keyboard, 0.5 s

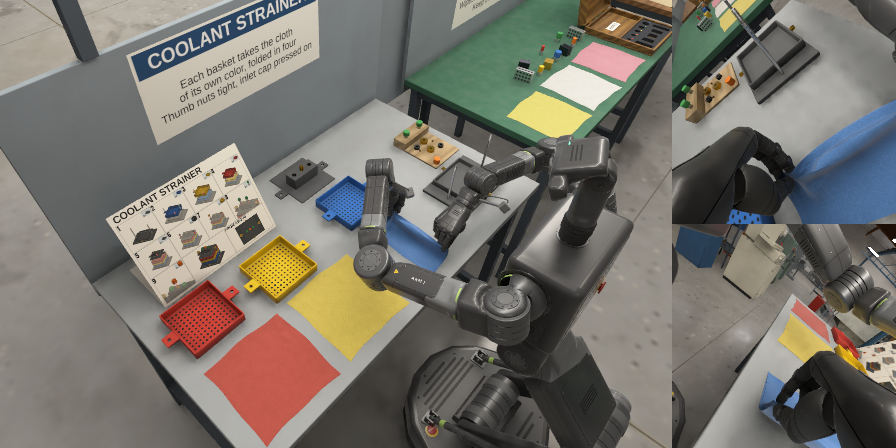R 332 1139 909, -15 98 -15, -67 -21 -71, 0, tips 15 41 122, 16 56 124, 7 45 63, -10 43 56, -22 41 51. L 178 1138 1050, -14 98 -15, -67 -21 -71, 0, tips 16 -45 122, 25 -56 125, 6 -56 124, -10 -43 56, -22 -42 51. Base. Camera 1188, 0 75 66, 100 0 0

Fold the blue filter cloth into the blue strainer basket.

R> d13 f17 w14 k2 j1 L> d12 f17 w14 k2 j2
